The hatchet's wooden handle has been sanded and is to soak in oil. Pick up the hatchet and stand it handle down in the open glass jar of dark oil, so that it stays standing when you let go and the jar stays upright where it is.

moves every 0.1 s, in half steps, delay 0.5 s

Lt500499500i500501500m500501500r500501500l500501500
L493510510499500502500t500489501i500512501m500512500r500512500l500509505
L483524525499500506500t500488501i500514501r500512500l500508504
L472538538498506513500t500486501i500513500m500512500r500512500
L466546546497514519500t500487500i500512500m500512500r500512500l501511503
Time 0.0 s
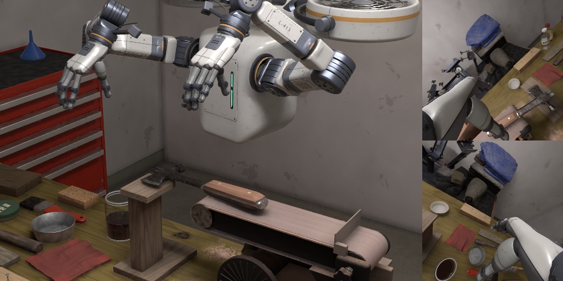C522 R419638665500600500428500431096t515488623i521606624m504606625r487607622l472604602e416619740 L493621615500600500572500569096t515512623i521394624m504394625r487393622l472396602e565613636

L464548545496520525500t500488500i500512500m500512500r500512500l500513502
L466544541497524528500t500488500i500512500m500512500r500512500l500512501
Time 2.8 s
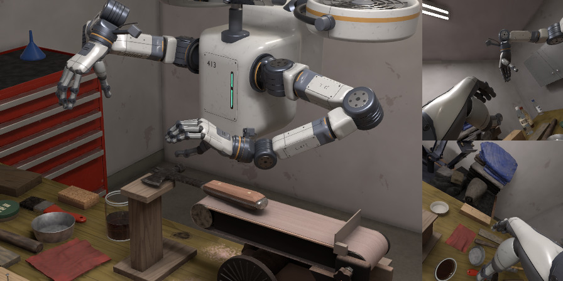C522 R419638665500600501428500431096t515488623i521606624m504606625r487607622l472604602e416619740 L476665651406533496532594512039t515480624i521426625m504425625r488425622l473423610e584639643

L527514487483466507500
L526512484484466505500e487526496
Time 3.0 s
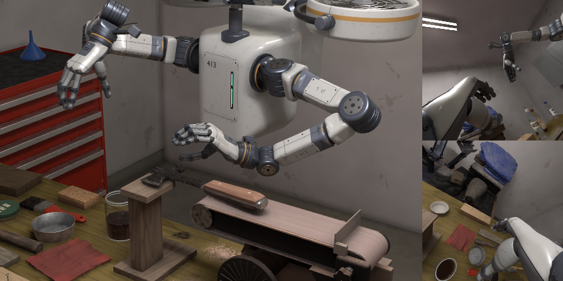C522 R419638665500600501428500431096t515488623i521606624m504606625r487607622l472604602e416619740 L479667651405526483525596510039t515480624i521426625m504425625r488425622l473423610e582641642

L526512479482468505500
L525512472482468505500
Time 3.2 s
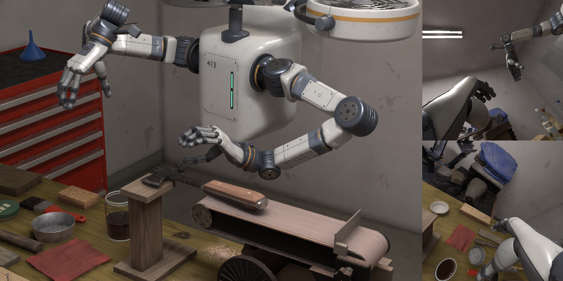C522 R419638665500600501428500431096t515488623i521606624m504606625r487607622l472604602e416619740 L482668650406520471519598507039t515480624i521426625m504425625r488425622l473423610e580643640

L522512469483468503500
L520512465484470501500
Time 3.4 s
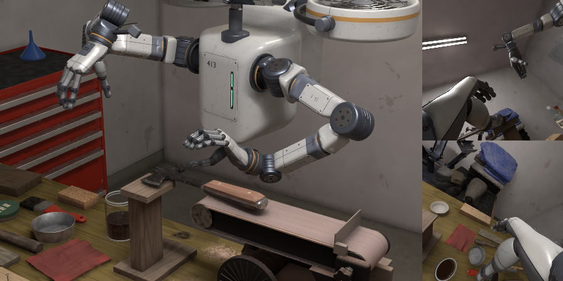C522 R419638665500600501428500431096t515488623i521606624m504606625r487607622l472604602e416619740 L485669648410516458516599502039t515480624i521426625m504425625r488425622l473423610e578646639

L516512459485474499500
L512510457487478500500
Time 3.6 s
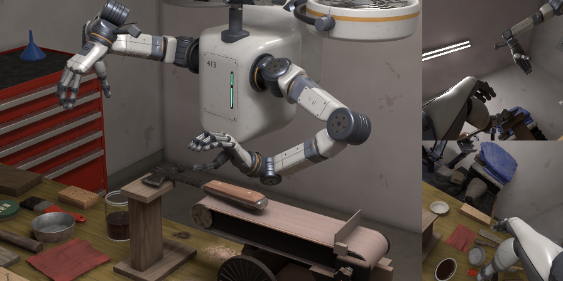C522 R419638665500600501428500431096t515488623i521606624m504606625r487607622l472604602e416619740 L489671646416511447515599498039t515480624i521426625m504425625r488425622l473423610e576649639

L508510462489484499500e501508503
L504506475494490499500
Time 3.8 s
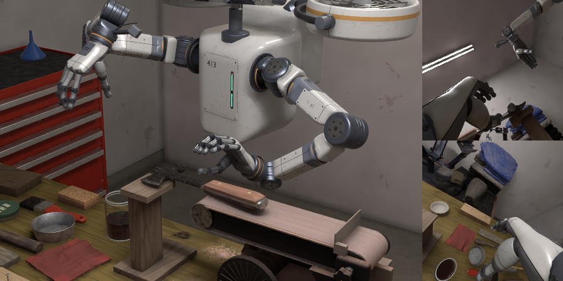C522 R419638665500600501428500431096t515488623i521606624m504606625r487607622l472604602e416619740 L492672642423507437514599493039t515480624i521426625m504425625r488425622l473423610e575651639

hold
hold
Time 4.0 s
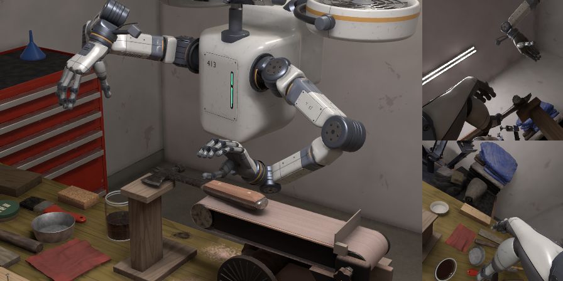C522 R419638665500600501428500431096t515488623i521606624m504606625r487607622l472604602e416619740 L494673637430503429515598489039t515480624i521426625m504425625r488425622l473423610e574653639

hold
hold
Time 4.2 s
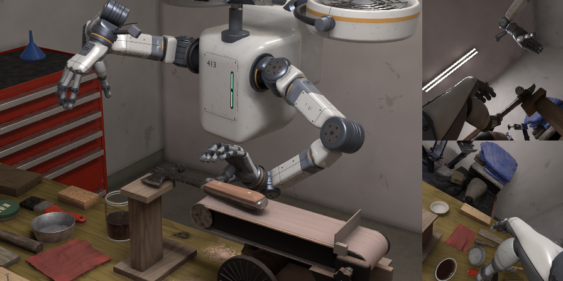C522 R419638665500600501428500431096t515488623i521606624m504606625r487607622l472604602e416619740 L495674633434499425516598485039t515480624i521426625m504425625r488425622l473423610e573653639

L488496487t500496500i500505500m500505500r500505500l500503500
L476494472499500497500t500491500m500510500l500510500
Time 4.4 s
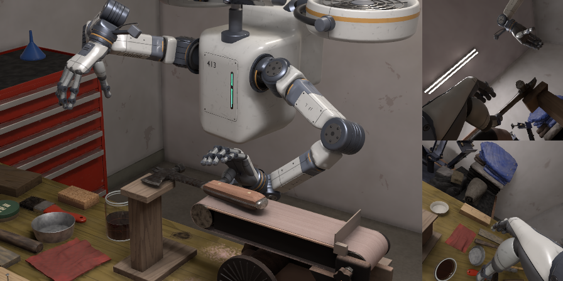C522 R419638665500600501428500431096t515488623i521606624m504606625r487607622l472604602e416619740 L495674632436499423517597485039t515480624i521426625m504425625r488425622l473423610e574654639

L468494462497500496500t500496500i500505500m500505500r500505500
L466496461t500497500i500505500m500505500r500505500l500504500
L471498468t500497500i500505500m500503500r500505500l500502500
L479498474
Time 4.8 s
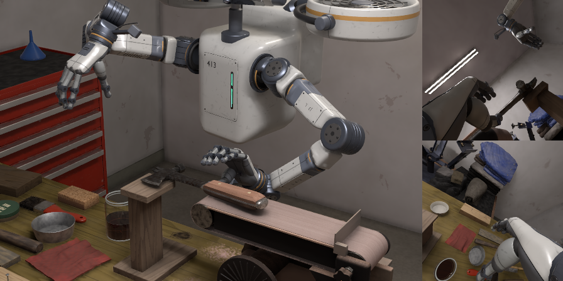C522 R419638665500600501428500431096t515488623i521606624m504606625r487607622l472604602e416619740 L495674631436499423517597485039t515480624i521426625m504426625r488425622l473423610e573654639

L489500486t500499500m500501500
L496500496t500492498i500505499m500503499
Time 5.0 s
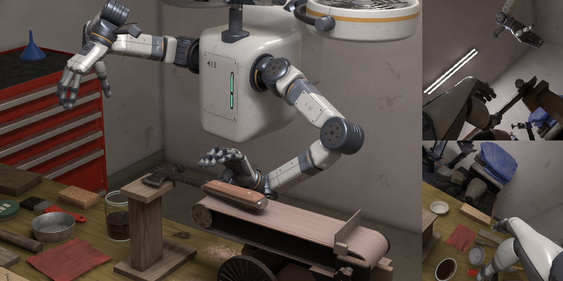C522 R419638665500600501428500431096t515488623i521606624m504606625r487607622l472604602e416619740 L492673628436499423518597484028t515475624i521430625m504432625r488429622l473429610e572653638

Lt501486496i500508498m500504499
Lt501486496i500508498m500504499r500507500l500507500
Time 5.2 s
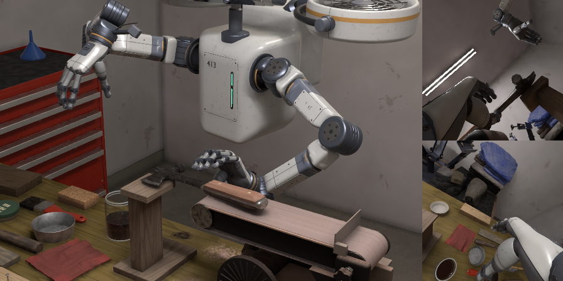C522 R419638665499600501428500431096t515488623i521606624m504606625r487607622l472604602e416619740 L488673623436499423518597484026t515474624i521433625m504434625r488432622l473432610e571653638

Lt502480493i500508497m500505498
Lt502479492i499507497m500504498
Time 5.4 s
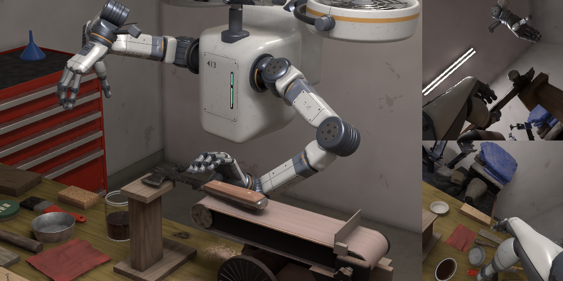C522 R419638665500600501428500431096t515488623i521606624m504606625r487607622l472604602e416619740 L486673621436499423518597484021t515472624i521436625m504436625r488435622l473433610e570653637

Lt501479492i499508497m500505499r500503500l500503499
L500494500i499510497r500502500
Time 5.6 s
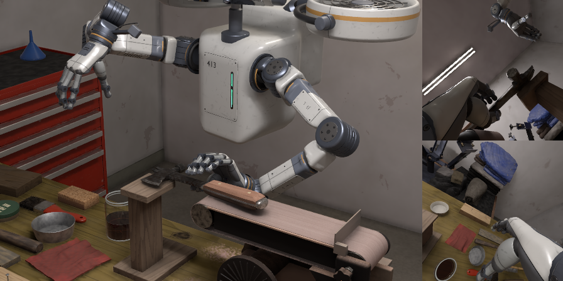C522 R419638665500600501428500431096t515488623i521606624m504606625r487607622l472604602e416619740 L486673621436499423518597484017t515470624i521438625m504437625r488435622l473433610e570653637

L502484501i500511496m500503500r500502500l500502500
L501470503t501480492i500513495m500503499r500503500l500502500
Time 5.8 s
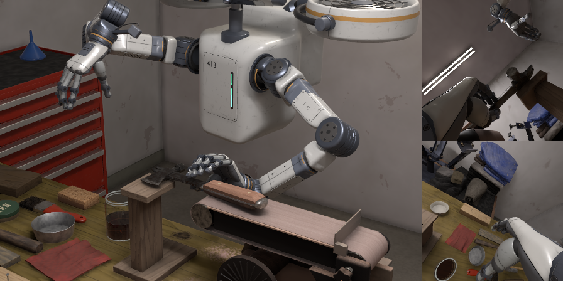C522 R419638665500600501428500431096t515488623i521606624m504606625r487607622l472604602e416619740 L486673621436499423518597484010t516466623i521444623m504440624r488438622l472437610e570654637

L503458504t501479492i500514495m500503499r500503500l500503500
L504450506
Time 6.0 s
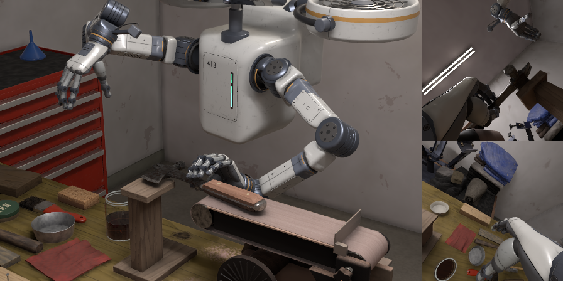C522 R419638665500600501428500431096t515488623i521606624m504606625r487607622l472604602e416619740 L486673621436499423518597484006t517463622i521443623m504443623r488442622l472440610e570654637

L505450507498500499500i499513495
L507458508
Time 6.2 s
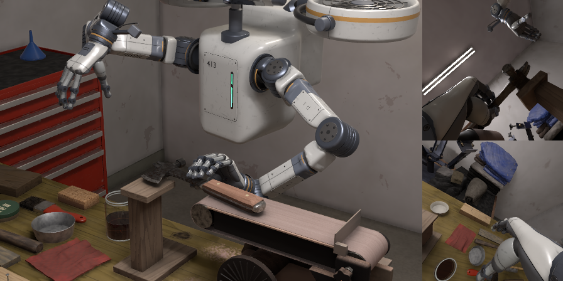C522 R419638665500600501428500431096t515488623i521606624m504606625r487607622l472604602e416619740 L486673621436499423518597484005t517463622i520443624m504445623r488443622l472441609e571653637

L504476504
hold
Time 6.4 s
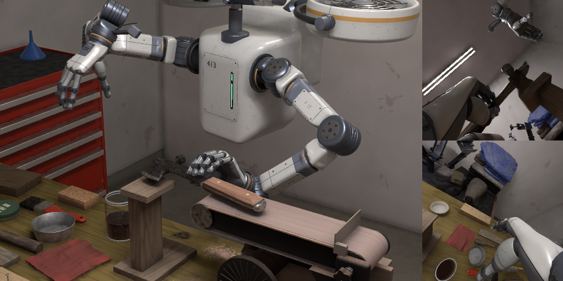C522 R419638665500600501428500431096t515488623i521606624m504606625r487607622l472604602e416619740 L486669621436499423518597484004t517463623i521443624m504445623r488445622l472443609e573651638

L500498500
hold
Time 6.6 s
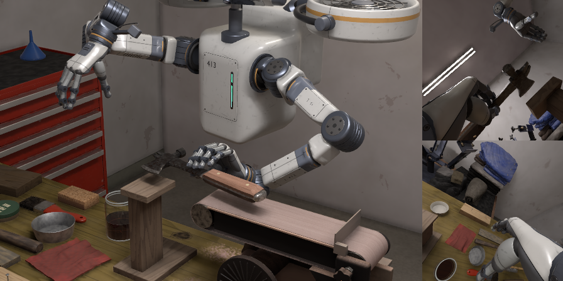C522 R419638665500600501428500431096t515488623i521606624m504606625r487607622l472604602e416619740 L487664622436499423518597484004t517464623i521444624m504446623r488446622l472444609e575648639

L500498504500502500500
L495496511503508499500
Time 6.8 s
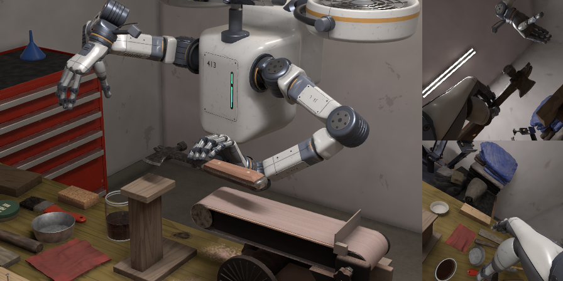C522 R419638665500600501428500431096t515488623i521606624m504606625r487607622l472604602e416619740 L487660622436499423519597484004t517464623i521444624m504446623r488446622l472444609e577647639

L486492520505516498500
L479488528506524501500
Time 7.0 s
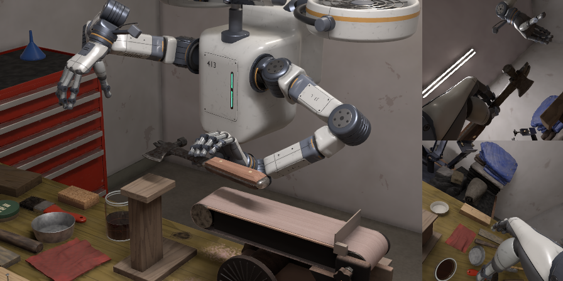C522 R419638665500600501428500431096t515488623i521606624m504606625r487607622l472604602e416619740 L487660622436499423519597484004t517464623i520444624m504446623r488446622l472444609e577647639

L476484535508528502500t500478491
L472482538511532501500
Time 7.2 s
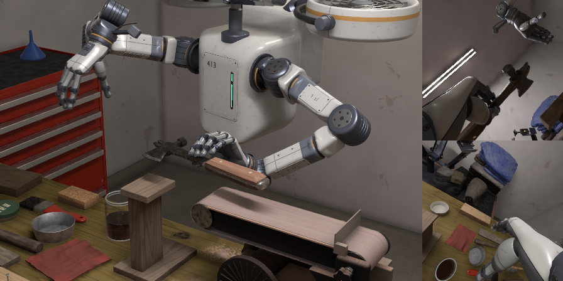C522 R419638665500600501428500431096t515488623i521606624m504606625r487607622l472604602e416619740 L487660622436499423518597483004t517464623i520444624m504446623r488446622l472444609e577647639

L471482539512536504500
L471482539512536504500
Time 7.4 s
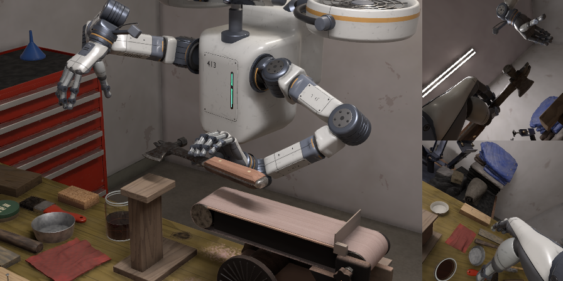C522 R419638665500600501428500431096t515488623i521606624m504606625r487607622l472604602e416619740 L486660624433501426518597484004t517464623i520444624m504446623r488446622l472444609e578646639

L471482537511536505500
L471482537511536505500
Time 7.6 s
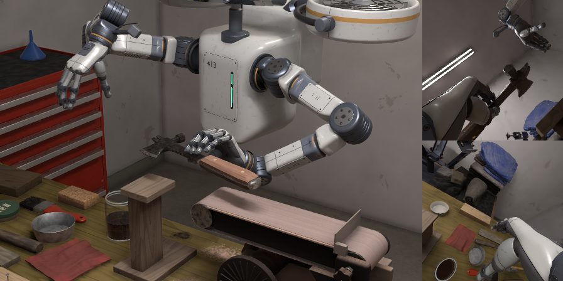C522 R419638665500600501428500431096t515488623i521606624m504606625r487607622l472604602e416619740 L484659627426502433516598485004t517464623i520444624m504446623r488446622l472444609e578645640

L470484539509536504500e480500490
L468482538508538506500e476498486
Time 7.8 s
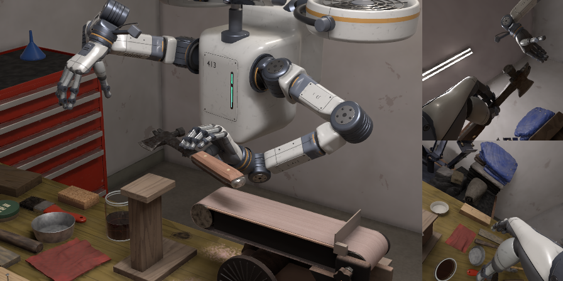C522 R419638665500600501428500431096t515488623i521606624m504606625r487607622l472604602e416619740 L480657632418505443514598488004t517464623i520444624m504446623r488446622l472444609e579645640

L468484538508538506500
L469486540509536504500
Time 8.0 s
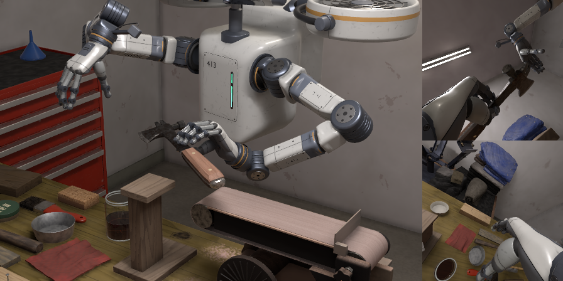C522 R419638665500600501428500431096t515488623i521606624m504606625r487607622l472604602e416619740 L476655636411506455511599491004t517464623i520444624m504446623r488446622l472444609e578644639

L467486544508536502500
L465486543508536502500
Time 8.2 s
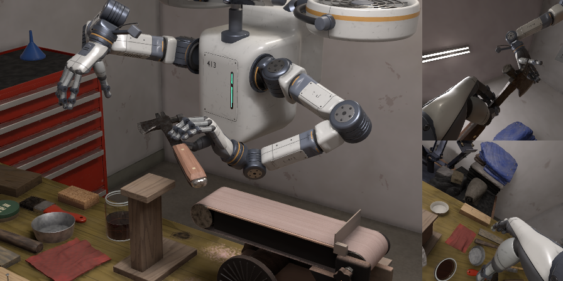C522 R419638665500600501428500431096t515488623i521606624m504606625r487607622l472604602e416619740 L473654641406505467508599493004t517464623i520444624m504446623r488446622l472444609e576644638

L464488545510538498500
L466492546514536494500
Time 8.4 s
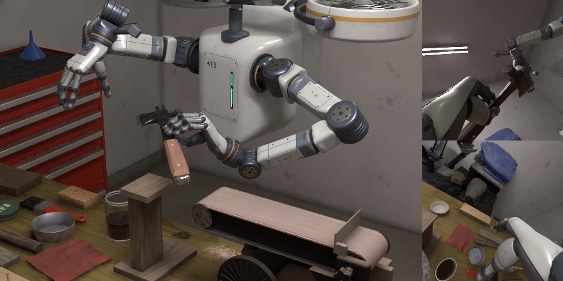C522 R419638665500600501428500431096t515488623i521606624m504606625r487607622l472604602e416619740 L469652645402503481504600496004t517464623i520444624m504446623r488446622l472444609e573645637

L468494547516532490500
L471498544521526486500
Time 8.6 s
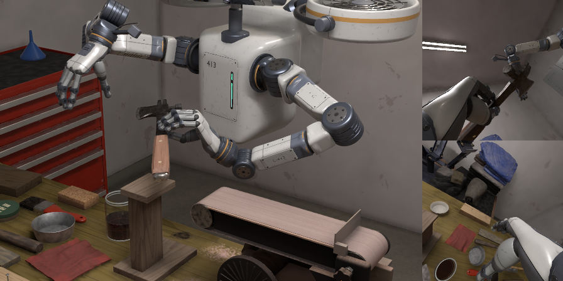C522 R419638665500600501428500431096t515488623i521606624m504606625r487607622l472604602e416619740 L465651650400503495503600499004t517464623i520444624m504446623r488446622l472444609e570645635

L477500538524522483500t500479491i500513494
L482500531527518482500e480498495
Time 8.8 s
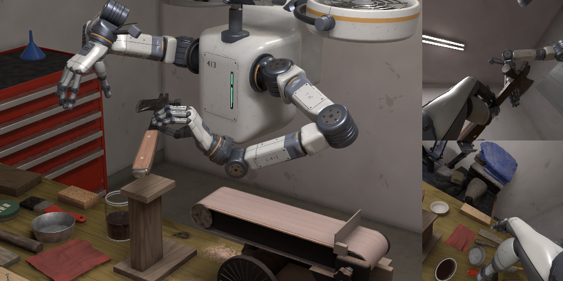C522 R419638665500600501428500431096t515488623i521606624m504606625r487607622l472604602e416619740 L461649656400502509502600501004t516464623i520444624m504446623r488446622l472444609e566646634

L485500526529514481500e482496496
L486502524529514481500
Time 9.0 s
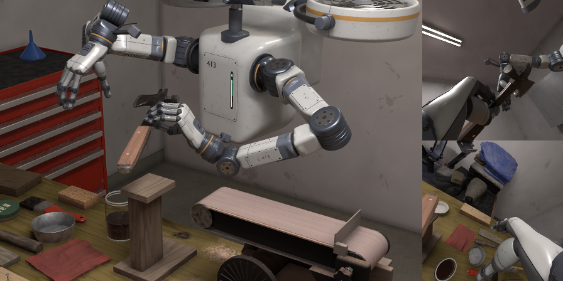C522 R419638665500600501428500431096t515488623i521606624m504606625r487607622l472604602e416619740 L458649661403504523506600507004t516464623i520444624m504446623r488446622l472444609e562647632

L488502521529512481500
L489500517531510482500t501478491i499512495r500503498
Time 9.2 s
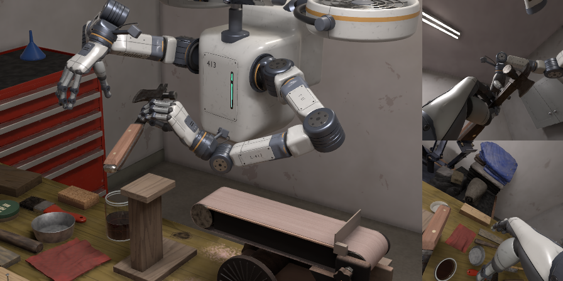C522 R419638665500600501428500431096t515488623i521606624m504606625r487607622l472604602e416619740 L454649666406508532513598514004t516464623i520444624m504446623r488446622l472444609e559647632

L492502516534510481500
L492502516533508483500
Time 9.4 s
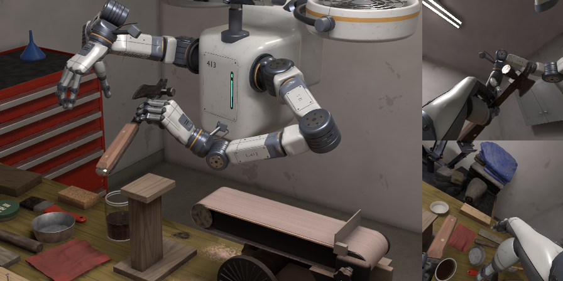C522 R419638665500600501428500431096t515488623i521606624m504606625r487607622l472604602e416619740 L453650669408510539520595523004t516464623i521444624m504445623r488446622l472444609e557647631

L493500514531508482500
L494502513531508482500
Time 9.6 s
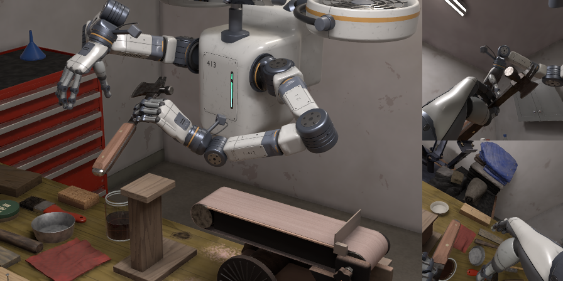C522 R419638665500600501428500431096t515488623i521606624m504606625r487607622l472604602e416619740 L451650672411512545528590532004t515464623i521445624m504445623r488446622l472444609e556647631

L495502511532506485500e490498497
L495502511529506487500t502478491r501501500
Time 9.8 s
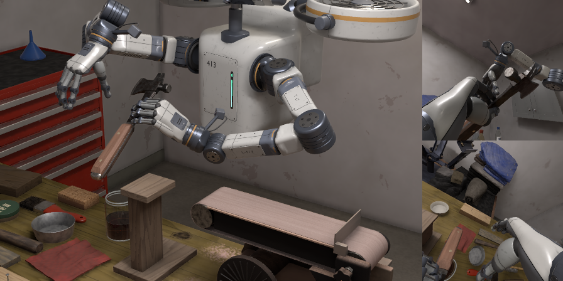C522 R419638665500600501428500431096t515488623i521606624m504606625r487607622l472604602e416619740 L450651674414512550536583542004t515464623i522445624m504445623r487447621l472444609e555648631

L494500508524506487500
L496498504521504490500
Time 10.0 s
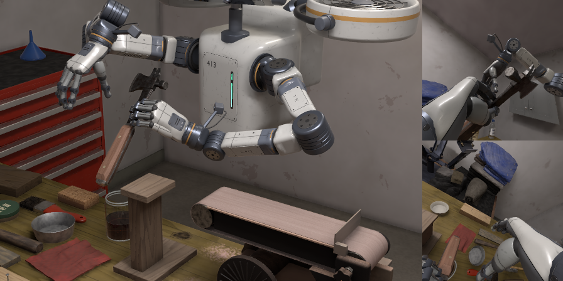C522 R419638665500600501428500431096t515488623i521606624m504606625r487607622l472604602e416619740 L449651676416511553542575551004t515464623i522444624m504445623r487447621l472444609e554648631

L498498504517502493500
hold
